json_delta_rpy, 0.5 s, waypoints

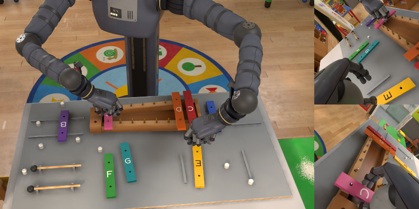R 482 59 64, -3 1 -100, -37 93 2, 33, tips 15 23 124, 23 71 125, 7 71 125, -10 42 57, -22 41 51. L 579 423 140, 0 0 -100, -27 96 0, 35, tips 16 -22 124, 23 -72 126, 6 -72 125, -10 -40 66, -21 -39 60. Camera 1389 499 1104, -68 -19 -71, -28 96 1

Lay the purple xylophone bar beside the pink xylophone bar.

{"right": {"position": {"x": 17.5, "y": -39.8, "z": 21.9}, "grip": 0.36, "thumb": {"thumb_x": 0.0, "thumb_y": -1.3, "thumb_z": 0.0}, "middle": {"middle_x": 0.0, "middle_y": 0.3, "middle_z": 0.0}, "ring": {"ring_x": 0.1, "ring_y": -2.1, "ring_z": 8.7}, "little": {"little_x": 0.5, "little_y": -1.7, "little_z": 6.9}}, "left": {"position": {"x": -0.1, "y": 0.1, "z": 0.0}, "thumb": {"thumb_x": -0.1, "thumb_y": 0.3, "thumb_z": 0.0}, "index": {"index_x": 0.0, "index_y": -0.1, "index_z": 0.0}, "middle": {"middle_x": 0.0, "middle_y": 0.4, "middle_z": 0.0}, "ring": {"ring_x": -0.1, "ring_y": -0.5, "ring_z": -0.6}, "little": {"little_x": -0.3, "little_y": 0.3, "little_z": -0.6}}}
